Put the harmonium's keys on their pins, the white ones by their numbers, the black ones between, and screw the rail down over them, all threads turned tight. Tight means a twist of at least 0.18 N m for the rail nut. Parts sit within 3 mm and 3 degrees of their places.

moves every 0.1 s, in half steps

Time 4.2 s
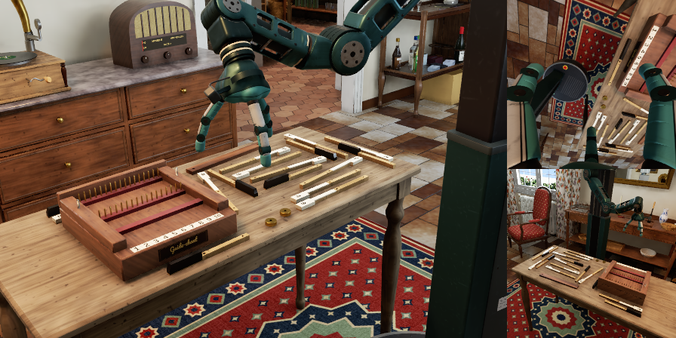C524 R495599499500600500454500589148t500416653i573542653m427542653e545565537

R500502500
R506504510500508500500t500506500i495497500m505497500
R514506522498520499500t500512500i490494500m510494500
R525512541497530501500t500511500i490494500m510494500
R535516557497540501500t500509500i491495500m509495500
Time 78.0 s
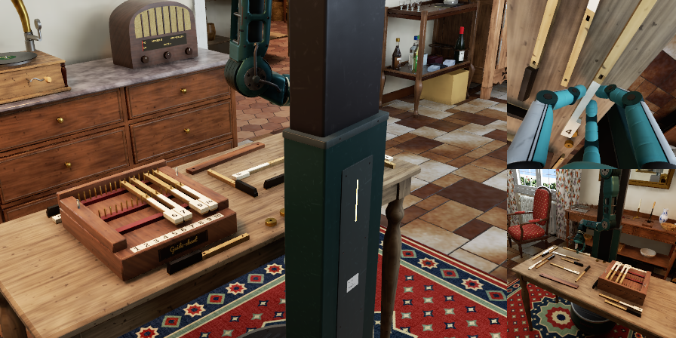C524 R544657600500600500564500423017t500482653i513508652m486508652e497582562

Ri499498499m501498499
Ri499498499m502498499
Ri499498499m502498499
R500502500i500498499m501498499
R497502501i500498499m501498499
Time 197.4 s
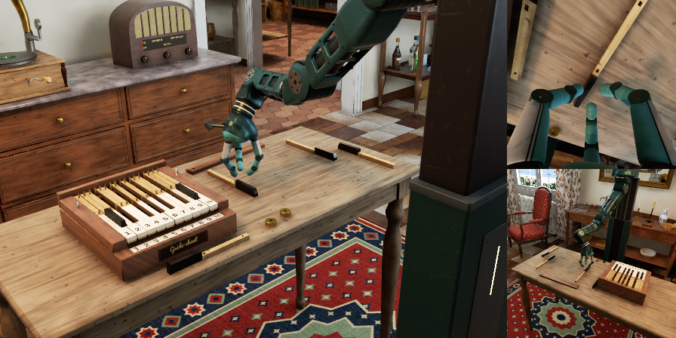C524 R489658605500600500577500564029t500477653i520511652m480511652e531586562

R496524509
R496540509503502499500
R496544509
R494542508
R493534510
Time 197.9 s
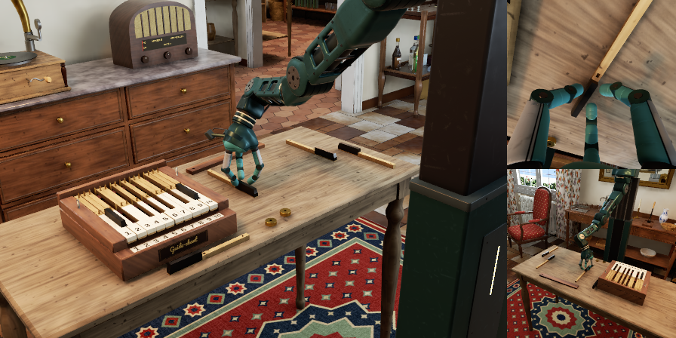C524 R489666605500600501577499563029t500477653i520511652m480511652e530584564

R492526512
R492520512
hold
hold
hold
Rt500506500i496498500m504498500
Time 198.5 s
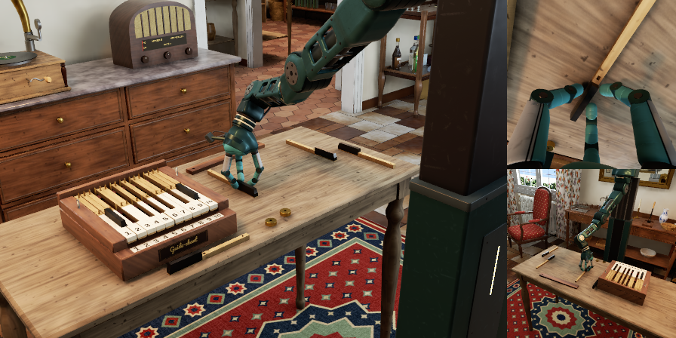C524 R489667605500600501577499563029t500477653i520511652m480511652e529582565

hold
Rt500506499i496498500
Rt500506500i496498500m504498500
Ri496498500m504498500
Rt500499500i500500501m504498500
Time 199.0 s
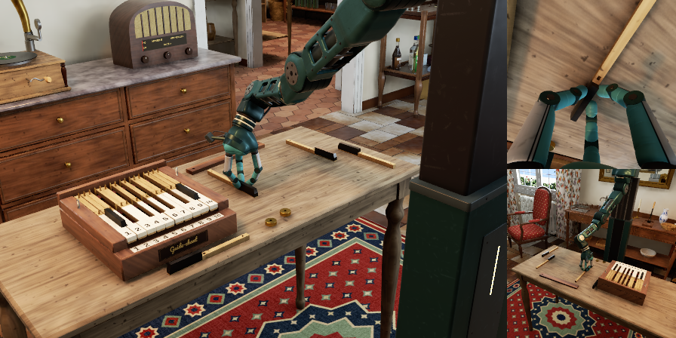C524 R489667605500600501577499563018t500484653i515509653m484509653e529582565

Rt500499499i501500500m505497500
Rm505497500
Rm506497499
Rt500505498i495497498m504498497
Rt500507497i493496497m505497496
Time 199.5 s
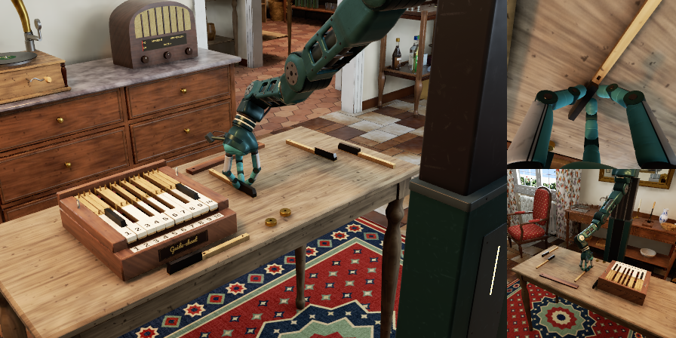C524 R489667605500600501577499563016t500482653i515509652m489506653e529582565

hold
R494508513t500506498i496498498m503498498
R494504513m503498499
R495494511i498498499
R494480508
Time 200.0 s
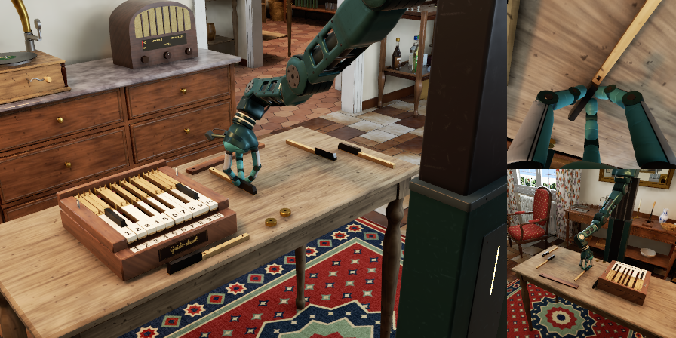C524 R489666605500600501577499563013t500482653i512507651m489506652e529583564

R494470508i498498499m502497498
R495466506i498498499m502497498
R497468505498500499500i498497499m502497498
R497474505i498497499m502497499
R497486507i499497499m501497499
